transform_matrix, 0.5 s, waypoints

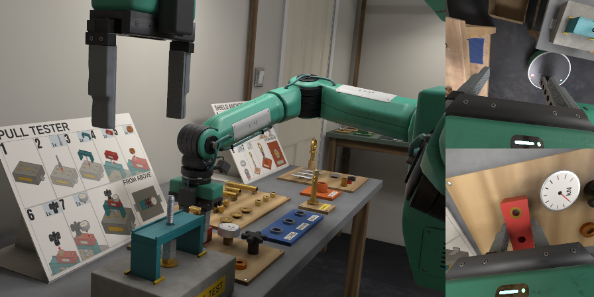R 584 -2 24, 0 0 -100, -100 2 0, 40. L 377 474 349, 0 0 -100, 0 -100 0, 110. Camera 83 871 403, 45 -88 -18, -88 -46 6
right matrix: -0.019 -1.000 0.003 0.584 -1.000 0.019 0.001 -0.002 -0.001 -0.003 -1.000 0.024; gripper: 0.040
left matrix: 1.000 0.000 -0.002 0.377 0.000 -1.000 -0.002 0.474 -0.002 0.002 -1.000 0.349; gripper: 0.110

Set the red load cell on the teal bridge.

right matrix: -0.019 -1.000 0.003 0.577 -1.000 0.019 0.001 0.017 -0.001 -0.003 -1.000 0.125; gripper: 0.030
left matrix: 1.000 0.002 -0.002 0.377 0.002 -1.000 -0.002 0.474 -0.002 0.002 -1.000 0.349
